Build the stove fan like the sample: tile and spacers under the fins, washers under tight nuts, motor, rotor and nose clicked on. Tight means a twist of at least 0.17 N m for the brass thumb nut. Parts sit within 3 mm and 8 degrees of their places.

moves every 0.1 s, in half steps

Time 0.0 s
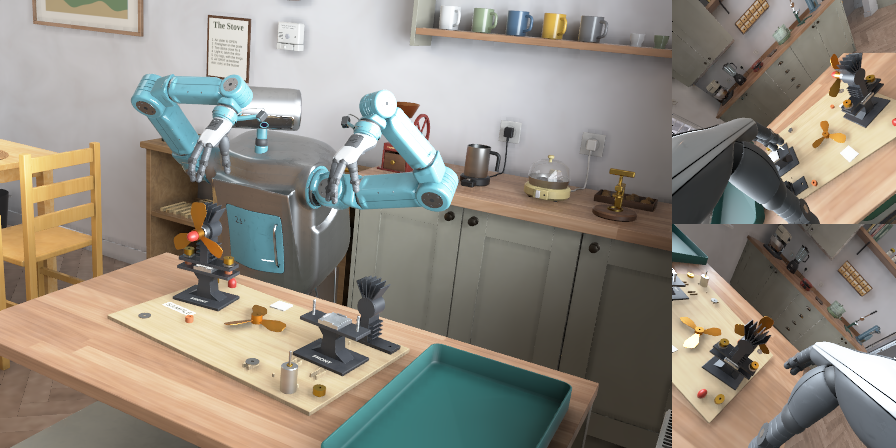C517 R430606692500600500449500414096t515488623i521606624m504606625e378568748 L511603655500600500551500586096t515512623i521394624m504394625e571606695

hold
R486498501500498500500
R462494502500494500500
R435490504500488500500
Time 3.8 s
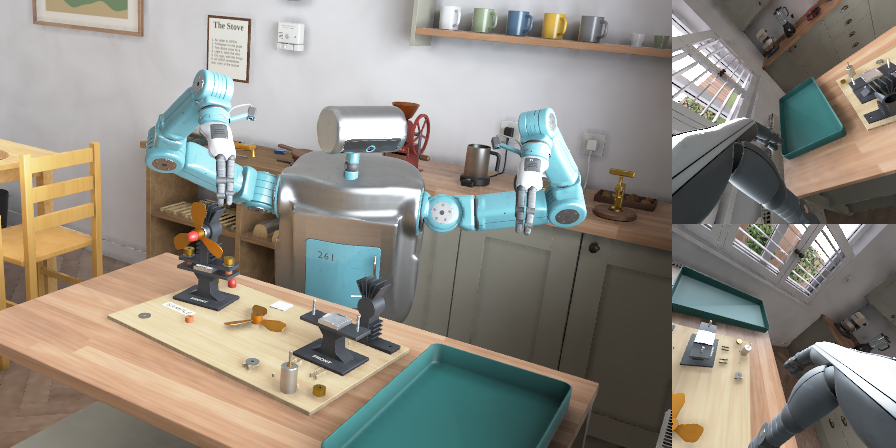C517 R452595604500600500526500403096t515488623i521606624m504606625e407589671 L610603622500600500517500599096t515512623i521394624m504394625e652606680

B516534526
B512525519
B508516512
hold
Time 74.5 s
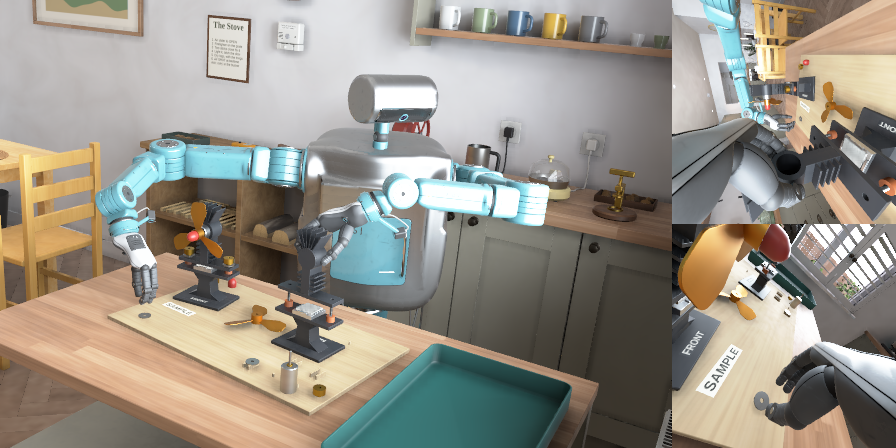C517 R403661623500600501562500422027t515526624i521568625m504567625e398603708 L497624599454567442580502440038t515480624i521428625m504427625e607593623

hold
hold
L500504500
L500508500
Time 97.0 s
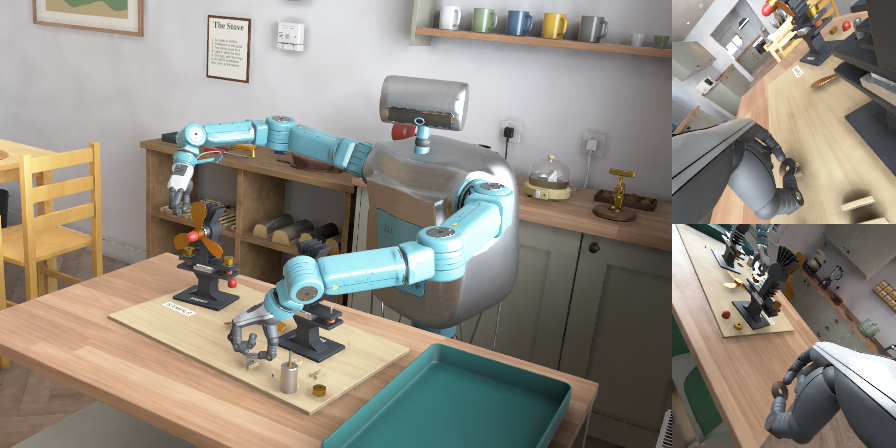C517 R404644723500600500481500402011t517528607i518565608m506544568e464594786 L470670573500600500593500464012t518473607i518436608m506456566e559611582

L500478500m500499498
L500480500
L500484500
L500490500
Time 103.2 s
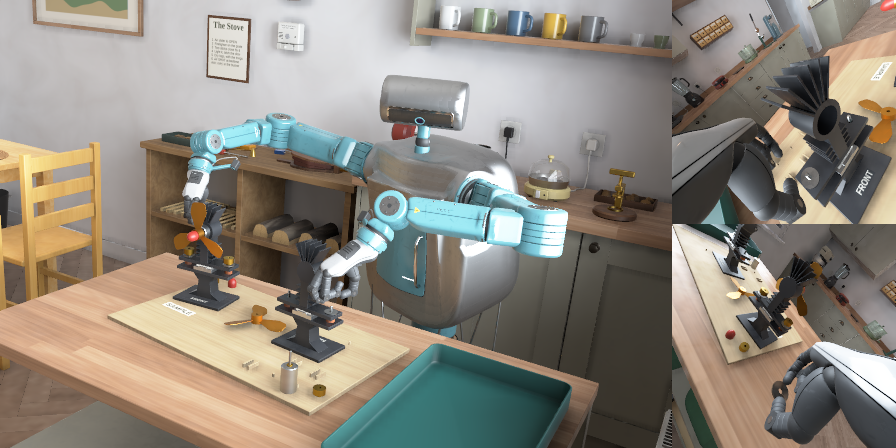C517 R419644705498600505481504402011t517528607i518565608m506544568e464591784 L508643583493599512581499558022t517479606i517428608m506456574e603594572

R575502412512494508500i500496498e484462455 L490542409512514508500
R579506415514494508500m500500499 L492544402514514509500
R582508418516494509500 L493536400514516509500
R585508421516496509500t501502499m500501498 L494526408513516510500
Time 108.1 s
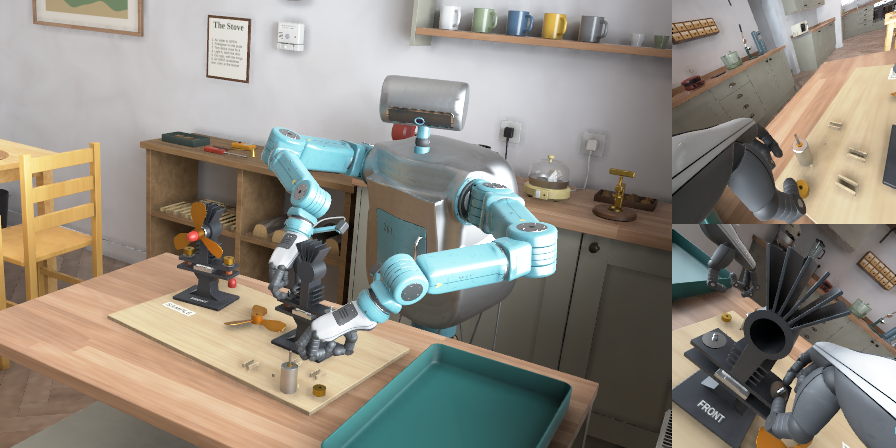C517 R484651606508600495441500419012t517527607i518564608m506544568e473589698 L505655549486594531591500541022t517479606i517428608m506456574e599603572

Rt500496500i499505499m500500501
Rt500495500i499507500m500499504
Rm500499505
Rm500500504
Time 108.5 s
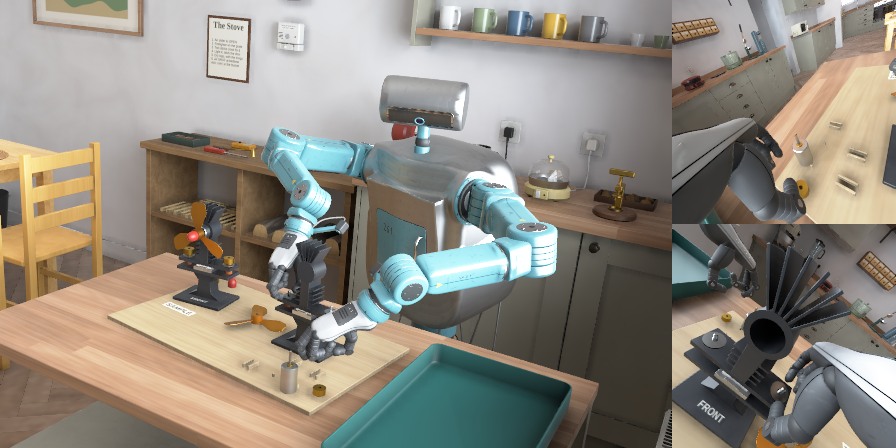C517 R484651606508600495441500419020t517522607i517571608m506543572e473589698 L504655549486594531591500541022t517479606i517428608m506456574e599603572

hold
Rm500500501
R500490500m500500501
R500474500
R497460503
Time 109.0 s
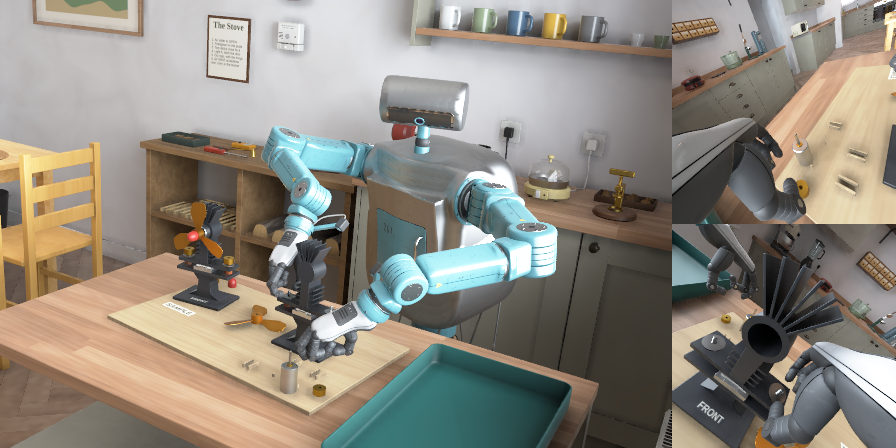C517 R484648606508600495441500419021t517522607i517572608m506544574e473588698 L504655549486594531591500541022t517479606i517428608m506456574e599603572

R493452509
R485462521
R472484539
R461506558e462492558
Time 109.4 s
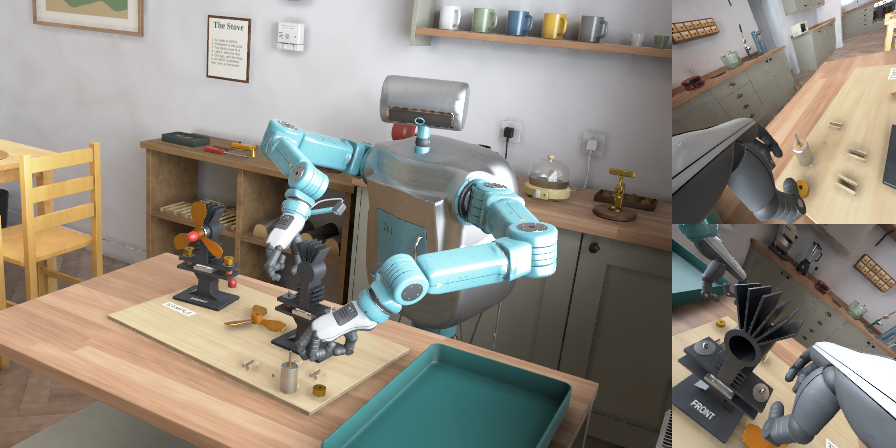C517 R481641611507600495441500419021t517522607i517572608m506544574e470584703 L505655549486594531591500541022t517479606i517428608m506456574e599603572

R451518573e457496571 L500500500
R449516578e457502577
R451510577e461502582
R456504569e471498574
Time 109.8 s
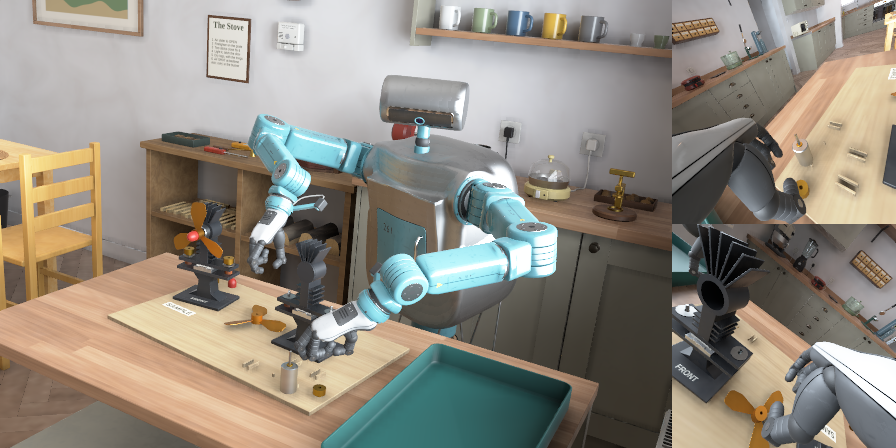C517 R471644626508600494441500419021t517522607i517572608m506544574e461584719 L504655549486594531591500541022t517479606i517428608m506456574e599603572

R462502558
R468500545
R477500535
R485500521
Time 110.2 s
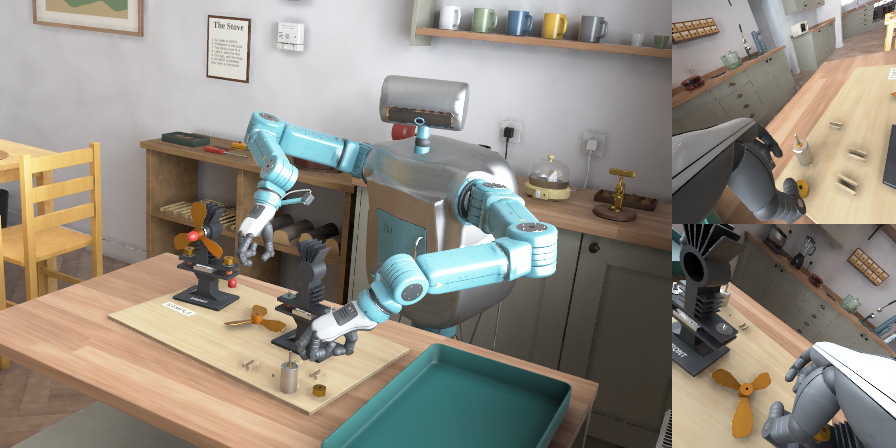C517 R464644636508600495441500419021t517522607i517572608m506544574e457584730 L505655549486594531591500541022t517479606i517428608m506456574e599603572

R493500509
hold
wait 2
Rt500498504i500504506m500500505
Rt500490513i500514515m499505523
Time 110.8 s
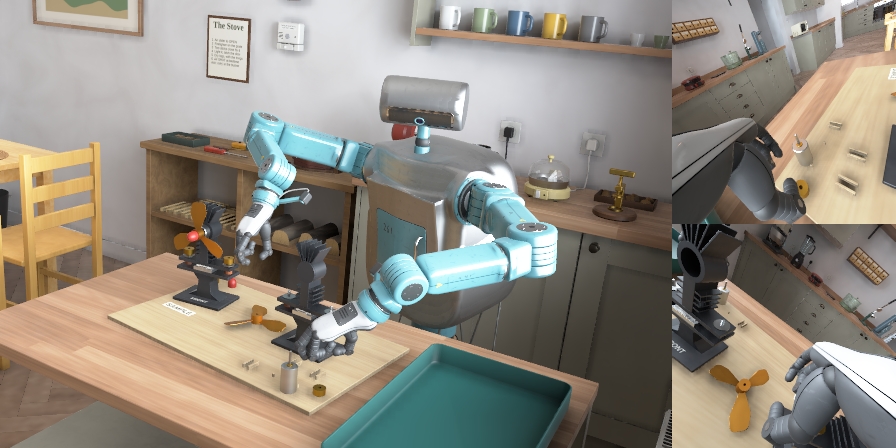C517 R463644638508600495441500419022t517521608i516573610m506543575e457584731 L505655549486594531591500541022t517479606i517428608m506456574e599603572

Rt502478517i502526516m498528544
Rt498471511i504527508m498551542
Rt498477503i505516501m498554524
Ri503507499m501533506
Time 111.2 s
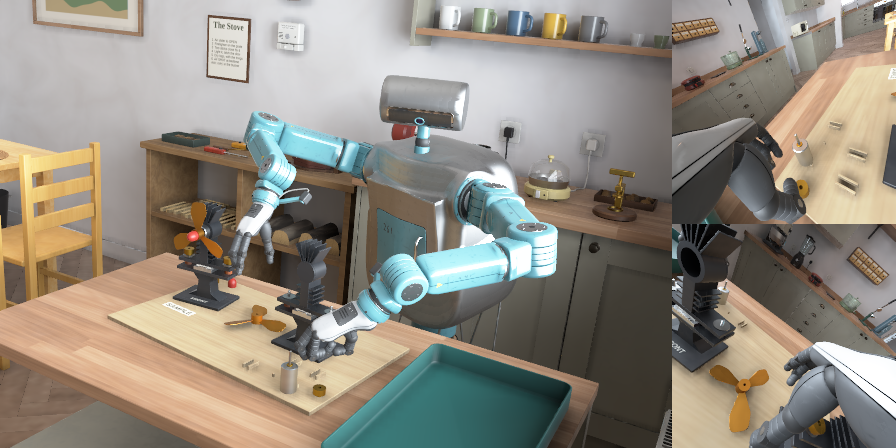C517 R463644638508600495441500419090t516492624i520604624m504590625e457584731 L505655549486594531591500541022t517479606i517428608m506456574e599603572

Rt499496499m500516500
hold
hold
Lt501502504i500497506m500500505
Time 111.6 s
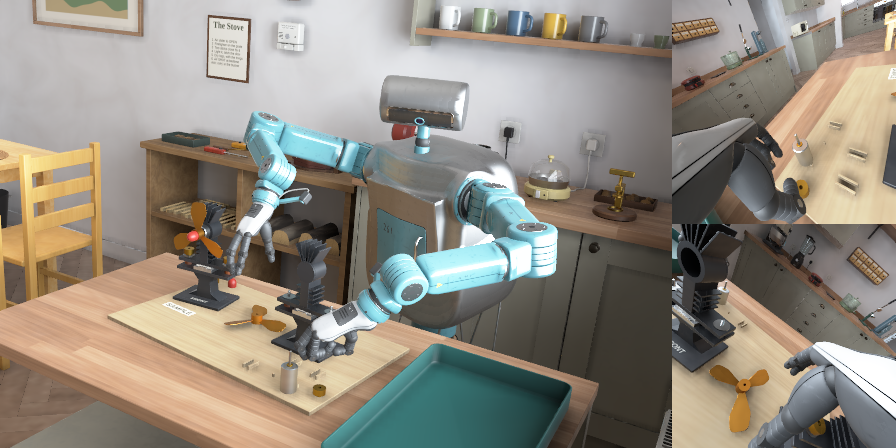C517 R463644638508600495441500419096t515488623i521606624m504606625e457584731 L505655549486594531591500541022t517479606i517428608m506456574e599603572

Lt501510513i500486515m499495523
Lt500522517i502475516m498472544
Lt499529511i504473508m497449542
Lt500521504i505484501m498446525
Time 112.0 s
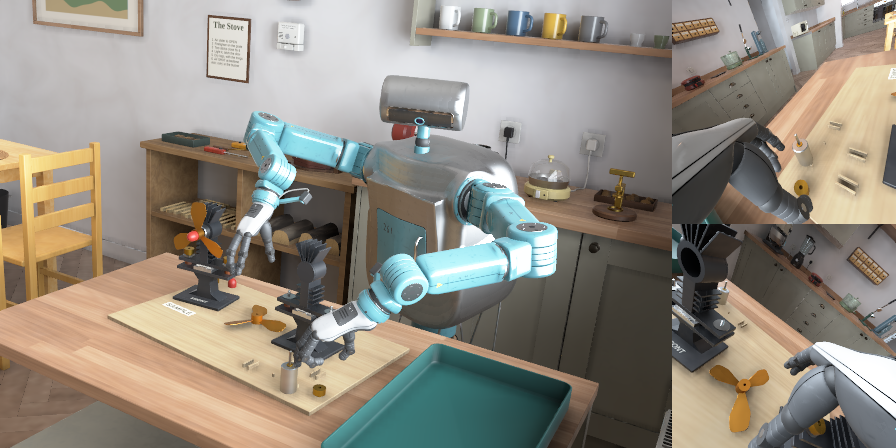C517 R463644638508600495441500419096t515488623i521606624m504606625e457584731 L505655549486594531591500541070t517500624i518401625m503430619e599603572

Lt499511500i503493499m501467506
Lt498505499m501484500
hold
hold
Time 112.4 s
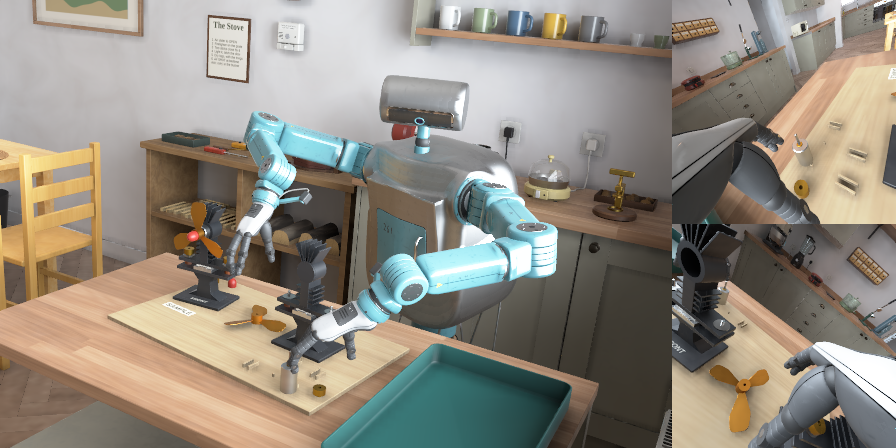C517 R463644638508600495441500419096t515488623i521606624m504606625e457584731 L505655549486594531591500541096t515512623i521394624m504395625e599603572

R520498512498498501500t500502501i500497501m500497500 L499502498t500493501i500503501m500503500
R538496526496496500500t500508501i500492501m500491500 L500502496499500503500t500487501i500508501m500509500
R544494545496492500500t500512501i500489501m500488500e495490543 L500502496498500505500t500485501i500511501m500512500
R535496562494492500500t500513501i500487500m500488500 L502502493498500505500t500487500i500513500m500512500
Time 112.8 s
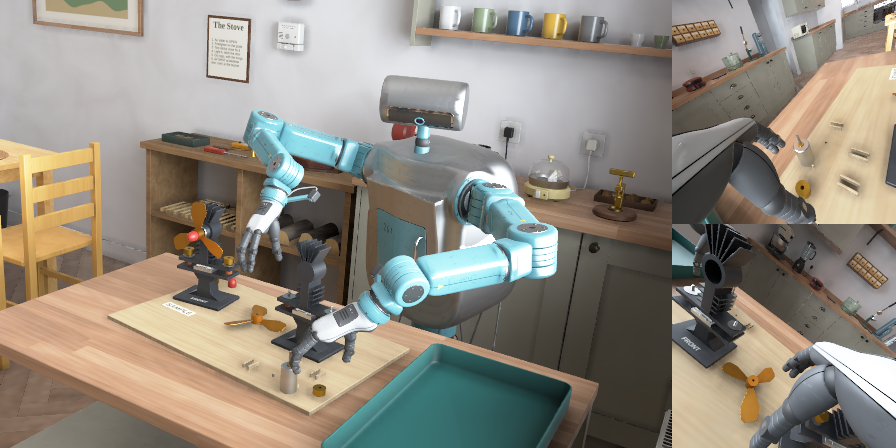C517 R469643643508599493443498418088t515494624i521598625m504597625e456584735 L504655548484594531591502541083t515500624i521403625m504403625e599603572

R512500579493496498500i500488500m500488500 L498502490499502503500t500487500i500512500m500512500
R486502591493502492500i500488500m500488500 L497500486502502499500t500486500i500512500m500512500
R463504596493506488500t499503498i500488500m500488500e504520621 L497500486503502497500t500487500i500512500m500512500
R449504595493510488500t499507499i500488500m500488500 L498500490503502497500t500495500i500512500m500512500
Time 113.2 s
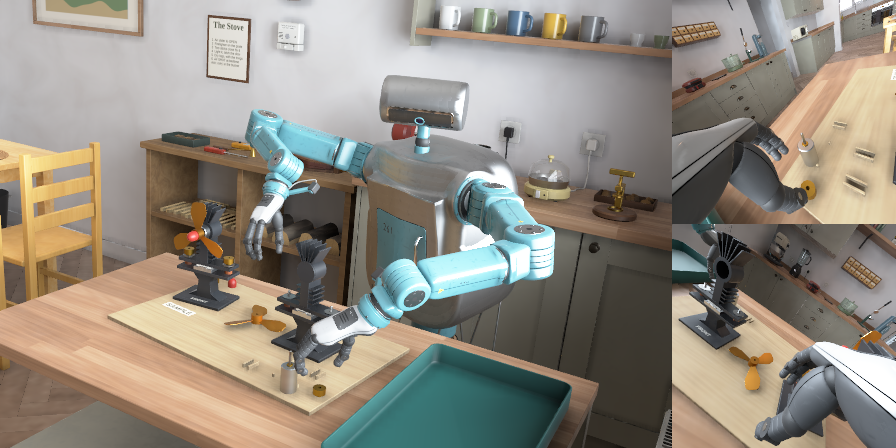C517 R467644660511598487443496418062t515504625i521582625m504582625e455587757 L504656545485594531592502539051t515484624i521418625m504418625e597604572

R438506589493510488500t500510500i500495500m500495500 L501502491503500497500t500498500i500505500m500505500
R430512579496510489500t500511500i500495500m500495500 L504506494502500495500t500498500i500505500m500505500
R418516564498506490500t500506500i500499500m501500500 L506508498t500501500i500501500m500501500
R409520548499502492500t501511498i500490498m500494499 L507510502497498499500t501489498i500509499m500505499
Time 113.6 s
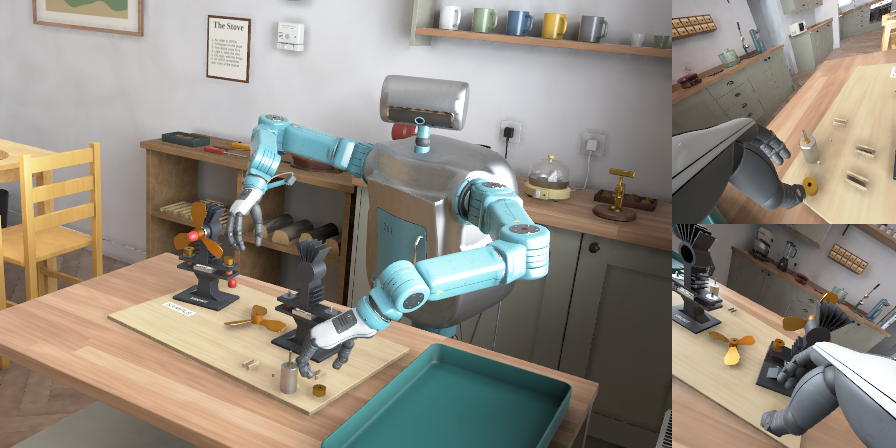C517 R453645677518597482438497422044t515516625i521574625m504575625e460593778 L505657545487593533592499539041t515481624i521426625m504426625e596604572

R408528530500498496500t500501500i500499500m500498500 L508512503t500499500i500501500m500501500
R413534515502496499500t500503500i500499500e494510490 L504512505t500491499i500506499m500504499
R432542501502494499500t501520496i500489498m500494499e489504477 L503510501t499503500i500497500m500499500
R450542494t500501500i500502500m500501500e487508473 L501508502t499503500
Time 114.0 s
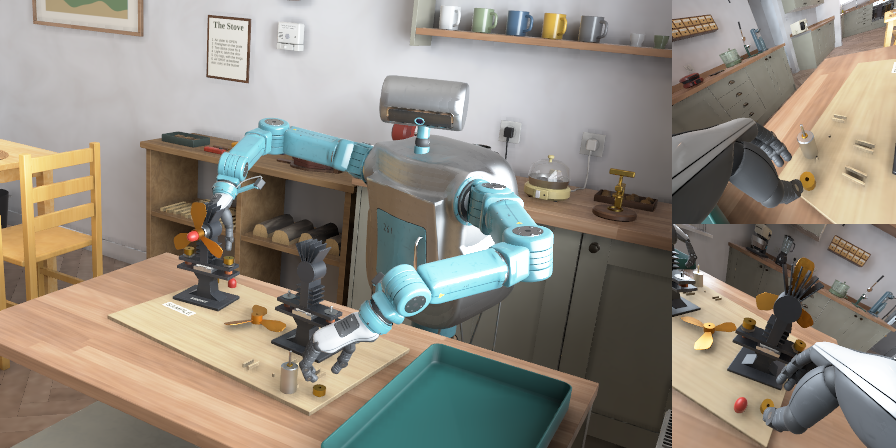C517 R436652681522596483439500420030t515525624i521568625m504571625e460595777 L506659545487594532592499540030t515475624i521431625m504429625e598605572

R474540493500496500500t500496501 L501504502
R490534495 Lt500502501
R497520497
hold
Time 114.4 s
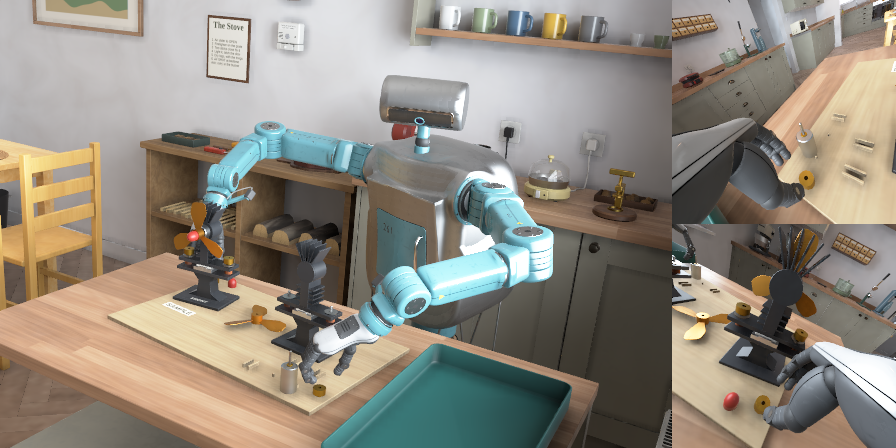C517 R432659679522596483441500419037t515521624i521573625m504573625e458598774 L506660545487594532592499540038t515479624i521427625m504427625e598605572

hold
hold
hold
R506518498 L497518508499500503500
R510536494 L493534516
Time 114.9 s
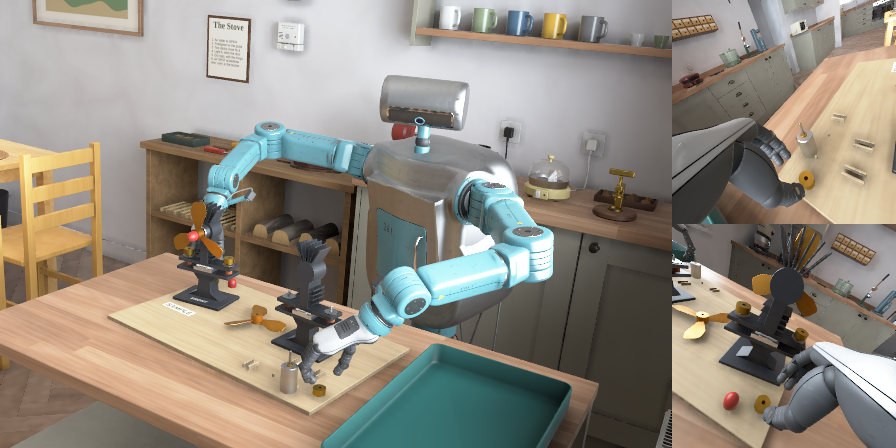C517 R432660679522596483441499419037t515521624i521573625m504573625e458598774 L506661546486594532592500540038t515479625i521427625m504427625e598605572

R512544493 L493542516
R509538494 L492538514
R507530495 L495532510
R505522496 L497522508
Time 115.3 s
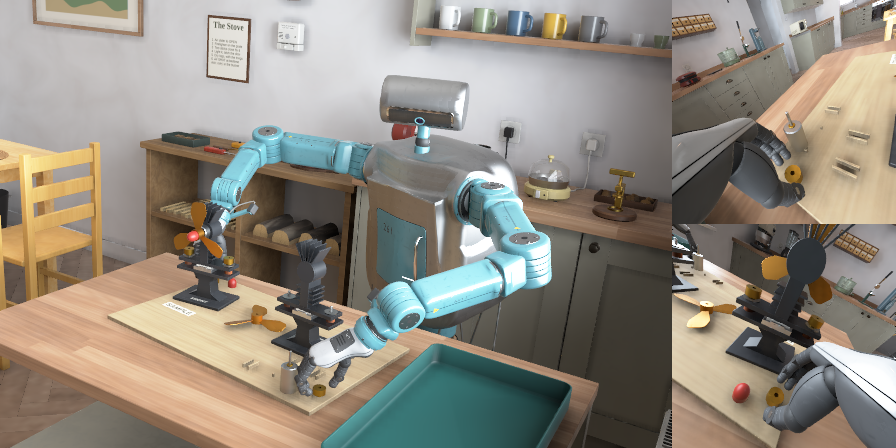C517 R435668678522596484441500419037t515521624i521573625m504573625e457601773 L504669549486594531592500540038t515479625i521427625m504427625e597608572

R503512497
hold
L500500500
Rt500504500i500498500m500498500 Lt500496500i500502501m500502501
Rt500506500i500496500m500496500 Lt500494500i500504501m500504501
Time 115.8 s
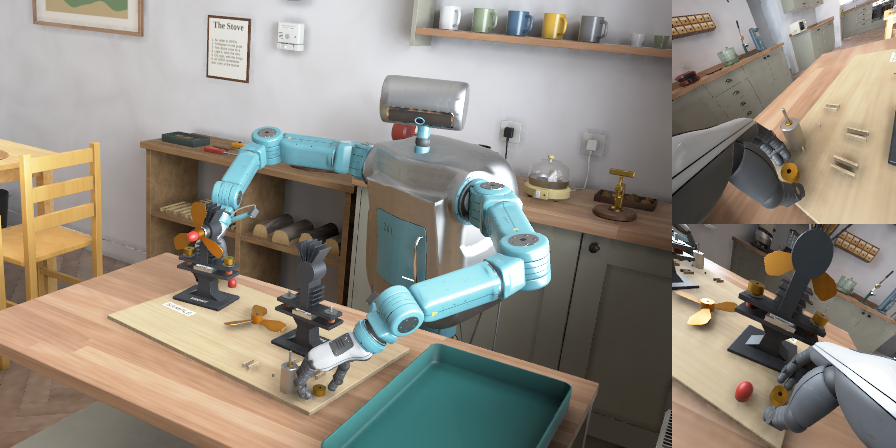C517 R435670678522596483441500419036t515522625i521573625m504573625e457602772 L504670549486594531592500540037t515478625i521427625m504427625e597609572

Rt500506500m500496500 Lt500494500i500505500m500505500
Rt500505500i500496500m500496500 Lt500495500i500507500m500506500
Rt500504500i500496500m500496500 Lt500495500i500507500m500506500
Rt500504500i500496500m500496500 Lt500495500i500506500m500505500
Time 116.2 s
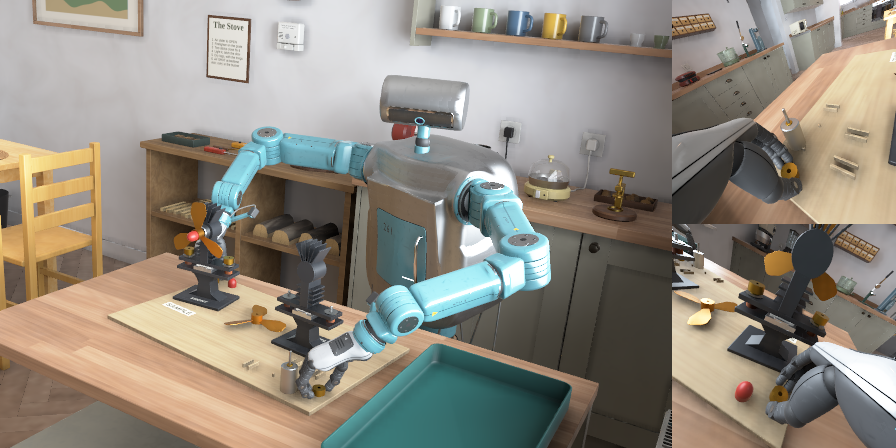C517 R435670678522596483441500419024t516529625i521567625m504567625e457602772 L504670549486594531592501540023t515472625i521435626m504434626e597609572

Rt500504500i500496500m500496500 Lt500495500i500507500m500506500
Rt500504500i500496501m500496501 Lt500500499i500502499m500506499
Rt500500499i500501500m500501500 Lt500497499i500504499m500501500
Rt500508498i500497499m500499499 Lt501488497i500508498m500501499
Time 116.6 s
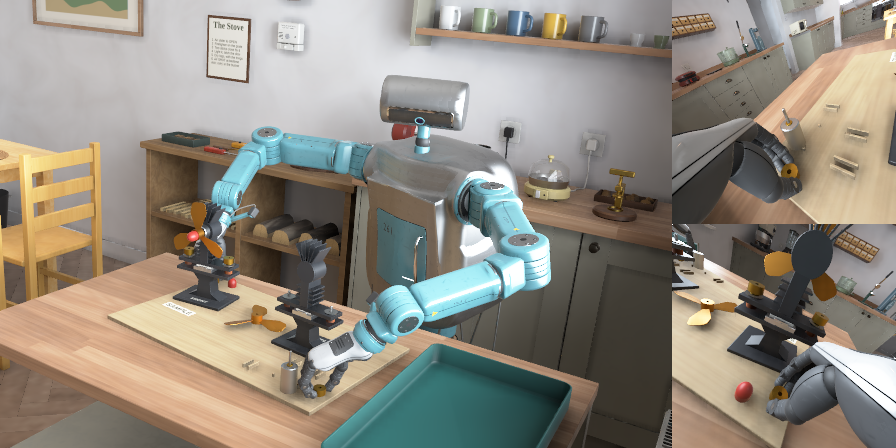C517 R435670678522596483441499419019t516530625i521565626m504564626e457602772 L504670549486594531592500540020t515472625i521437626m504438626e597609572

Rt501515495i500492497m500497498 Lt502480494i500512496m500503498
Rt502519494i499488496m500494498 Lt502477493i499515495m500505498
Rm500493498 L500500500m500506498
R500496500i499488496 L500496500
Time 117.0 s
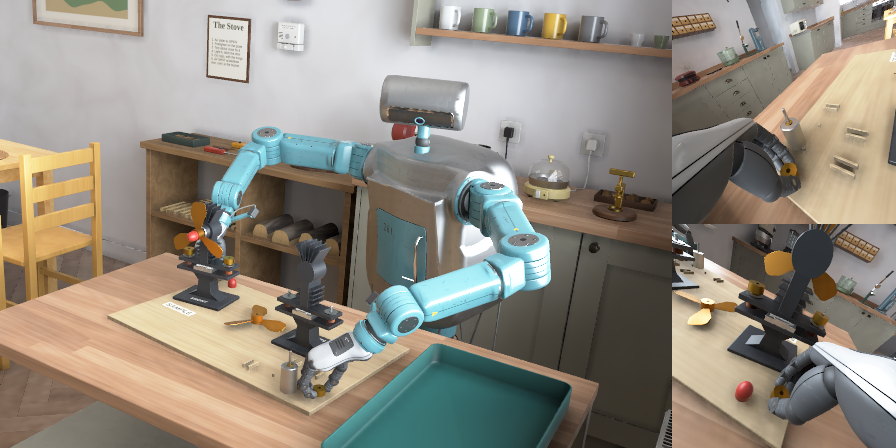C517 R435670678522596483441500419016t516533624i521564625m504565625e457602772 L504670549486594531592500540016t515469624i521438626m504438625e597609572

R500490500t501517494 L500490500
R500484500 L500484500i499516494
R500482500 L500480500
R500478500 L500480500
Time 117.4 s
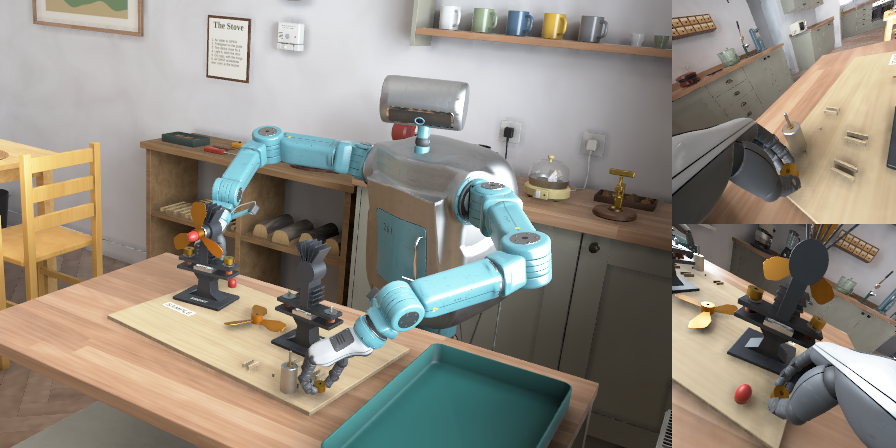C517 R435667678522596483441500419016t515533624i521564625m504564625e457601773 L504667549486594531592500540016t515469624i522438626m504438625e597608572

R500478500 L500480500e502484499
R500480500 L500480500
R500484500 L500482500
R500486500 L500488500
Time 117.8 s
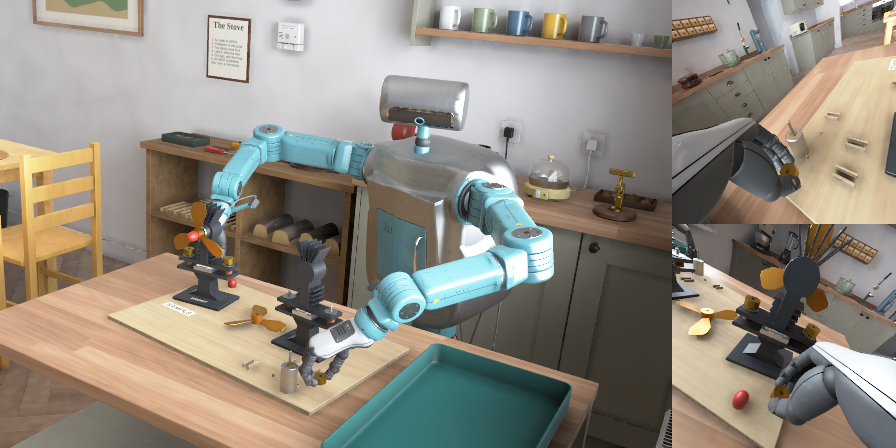C517 R435663678522596483441500419016t515533624i521564625m504564625e458600773 L504663549486594531592500540016t515469624i522439626m504438625e598605572

R500490500 L500490500
hold
hold
hold
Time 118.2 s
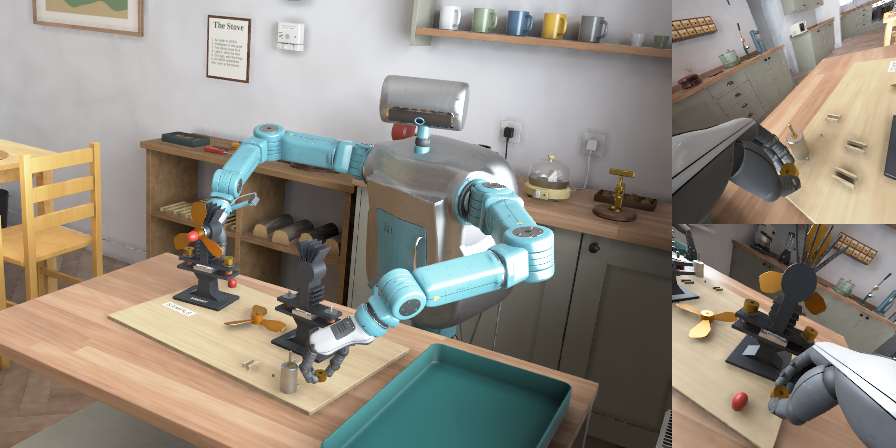C517 R435662678522596483441500419016t515533624i521564625m504564625e458599774 L504662549486594531592500540016t515469624i522439626m504438625e598605572

R516486496500496500500 L505486513499488498500
R533470491501492502500e503482501 L511470528499474498500
R552452486498488505500e504474505 L518452547499462498500
R566442483497486508500 L521444558501454497500
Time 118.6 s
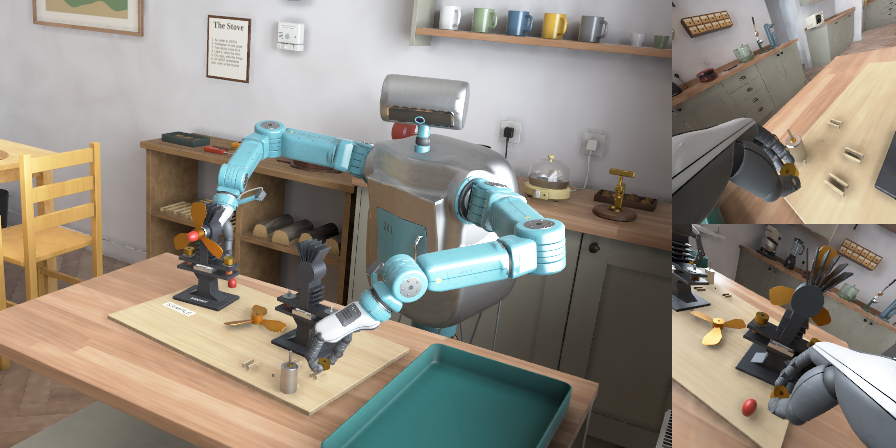C517 R441656676521596484445498416016t515533624i521564625m504564625e458596774 L506656554482594528584500554016t515469624i522439626m504438625e604600572

R574442475497484508500 L520448567503448497500
R576444464494480511500m501493497 L518450573502444499500
R571456446494476511500 L515456576500444500500t504479493m501506497
R563470430494474507500e484478442 L510460575499444503500
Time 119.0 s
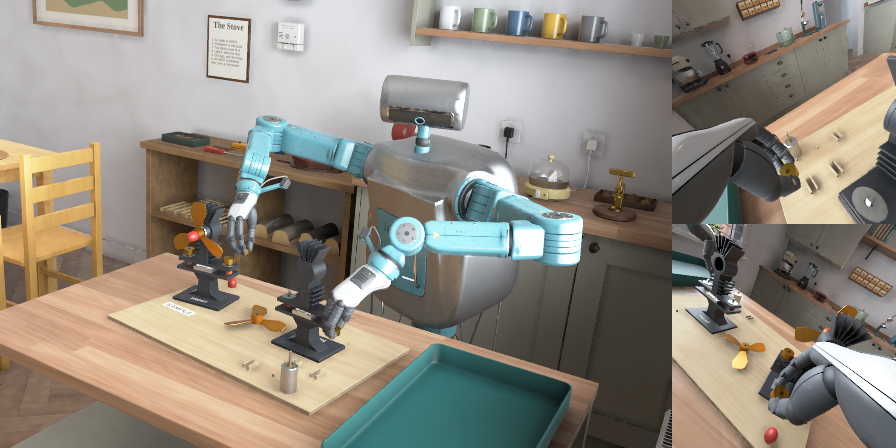C517 R456645669516597483458491410016t515533624i521564625m504564625e458592771 L510646569474594520558499582016t515469624i522439626m504438625e610597573

R553482417497476503500e481478419 L501462575497442503500
R548484408498478501500e483484408 L497462574496442501500
R544484405500482500500e489482401 L490462568497446499500
R542484404501486497500 L488472558497450499500
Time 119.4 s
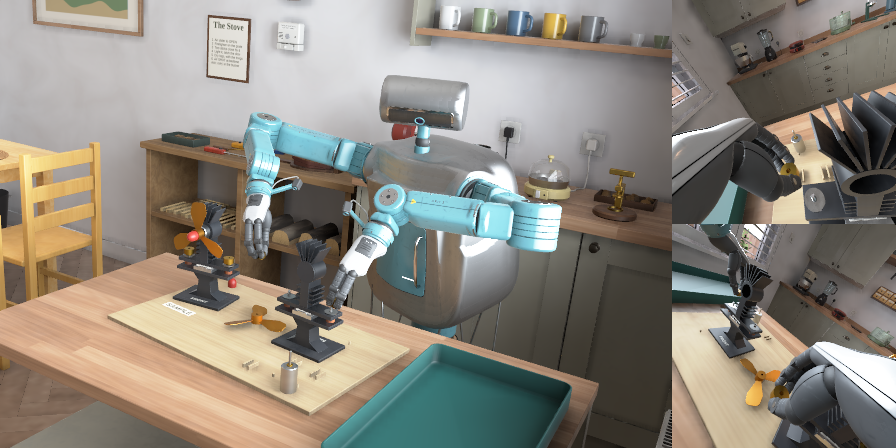C517 R467642650517597485473490404016t515533624i521564625m504564625e455588753 L509638583467594505521502598016t516469625i522439626m504439625e596590573

R539482403501488497500 L489490543499456498500e405468516
R537482402504488499500 L492506529499464498500
R539482403504488499500 L496518517502472499500
R539486403503488497500 L497524508502480499500
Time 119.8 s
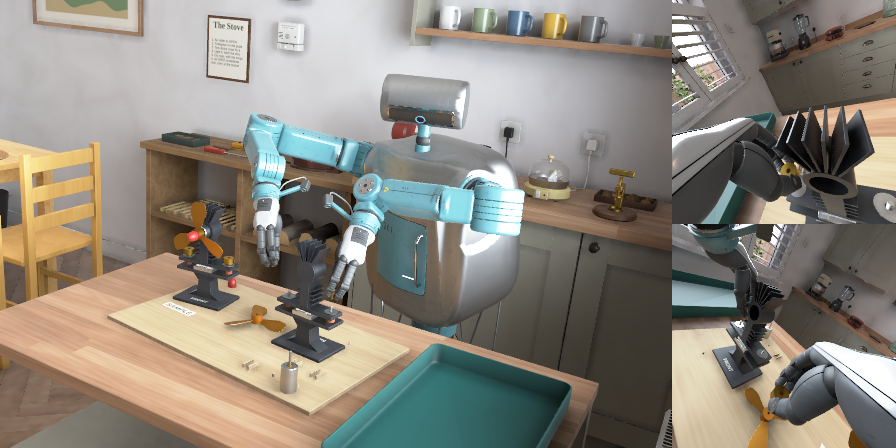C517 R476638630520597489481493402016t515533624i521564625m504564625e457586730 L508638590467594495494503600016t516469625i522439626m504439625e580586575

R536488406503488497500 L499516503500490500500t501485496i498511497m500503499
R535492413504488499500
R529500426502490499500e533510420 Li499511496
R523510439502490499500
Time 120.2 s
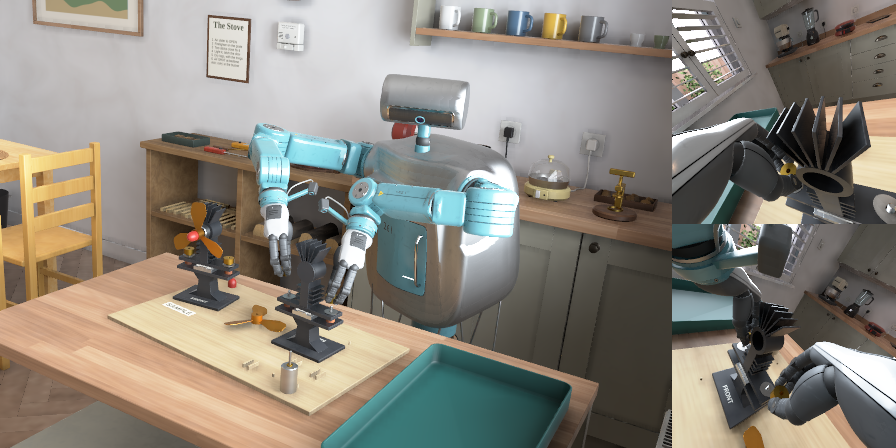C517 R483637612523597494490496401016t515533624i521564625m504564625e463589711 L508640590467594494489503599016t516469625i521438626m504438625e578587575

R514518458500490500500
R508520477500492500500
R503514492
hold
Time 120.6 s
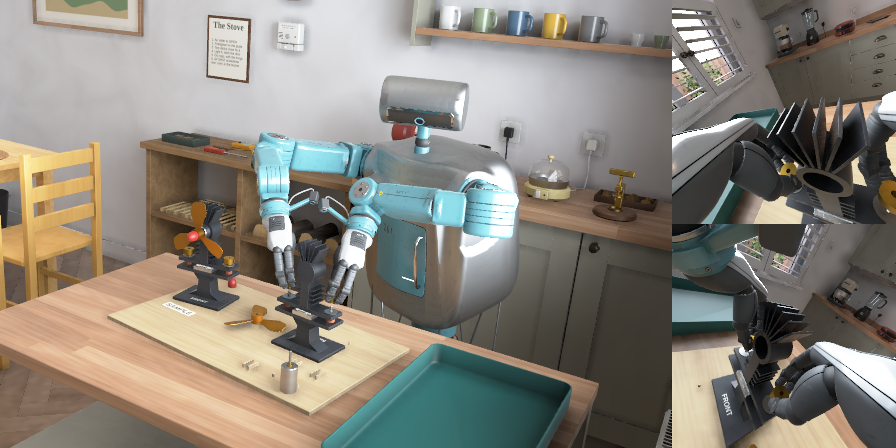C517 R485640607523597496496497400016t515533624i521564625m504564625e467593704 L507640590467594494489503599016t516469625i522438626m504438625e578588575

R499500498498500501500 Lt500485495
Rt501516495
hold
hold
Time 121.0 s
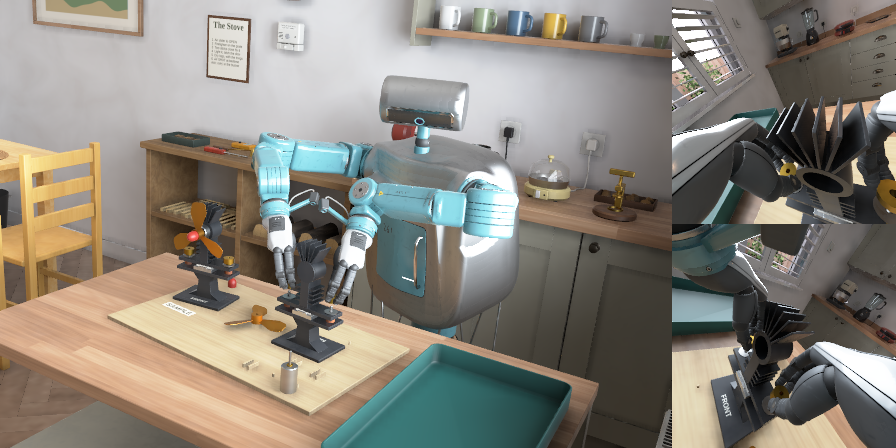C517 R485640606523597496496497400016t515533624i521563625m504564625e467593704 L507640590468594494489503599016t515469624i522438626m504438625e578588575

R501504502 L502506499501500502500
R501508504 L504510499500500504500
R501512504 L502512499e506498498
R501512502 L500510500e500498500
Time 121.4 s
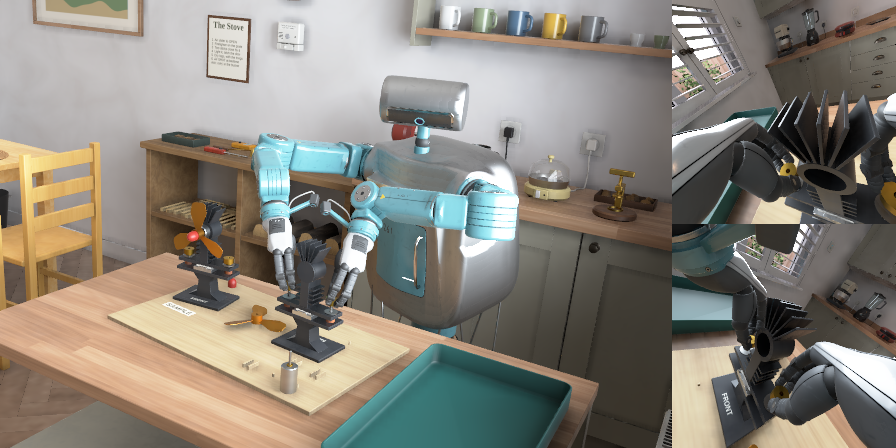C517 R485642607523597496495496400016t515533624i521563625m504564625e466593705 L508642590466594494489503599016t515469624i522438626m504438625e579588575

R500512500 L500512500
R500512500 L500516500
R500508500 L501516502t501483495i499513496m501505498
Lt501482494i498515495
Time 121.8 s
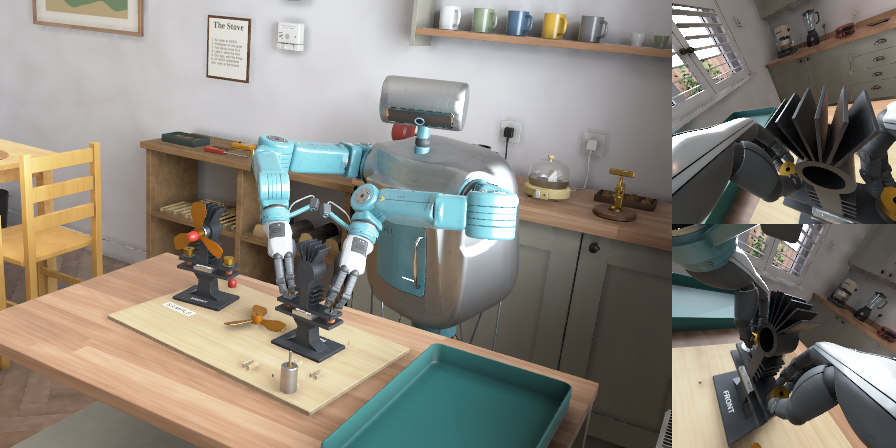C517 R486644607523597495496496400016t515533624i521563625m504564625e466595705 L508643590465593493489503599016t516469624i522438626m504438624e579589575

Lt500480493i498516494m501506498
hold
R499500498
hold
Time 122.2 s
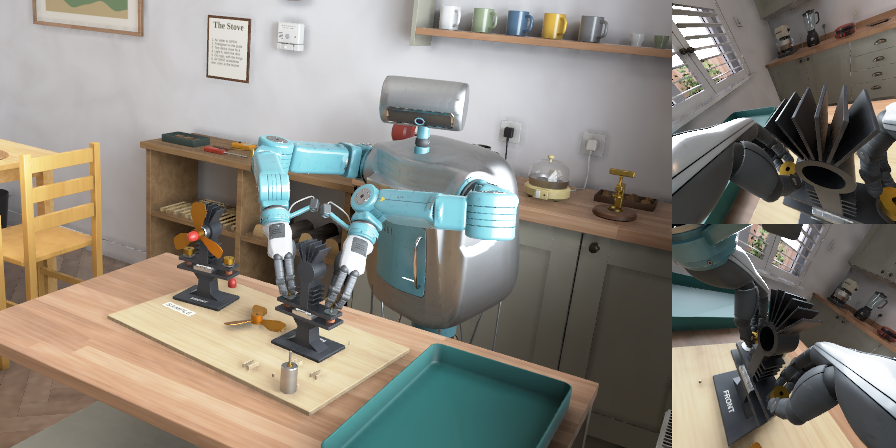C517 R486644607523597496496497400016t515533624i521563625m504564625e466595705 L508643590465593493489503599016t516468624i521438626m504438624e579589575

L502510499
L502508499
L501504502
L501502502
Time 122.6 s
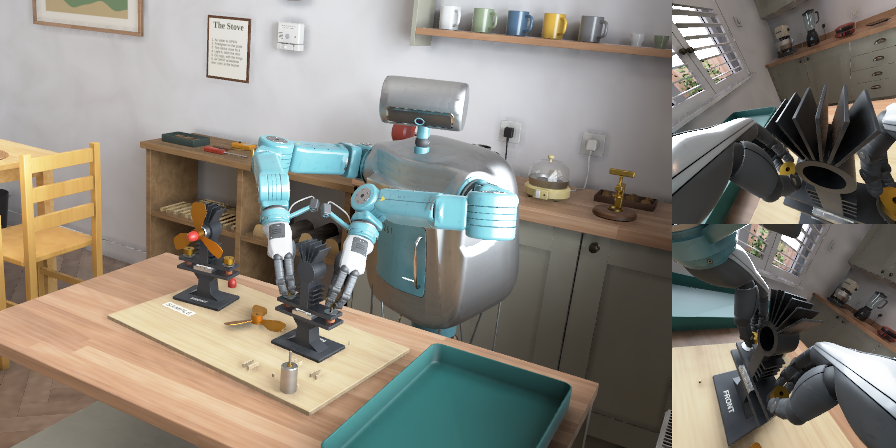C517 R486644607523597496496497400016t515533624i521563625m504564625e466595705 L508642590465594493489503599016t516468624i521438626m504438624e579589575

L500500500
L500498500
L500496500
hold
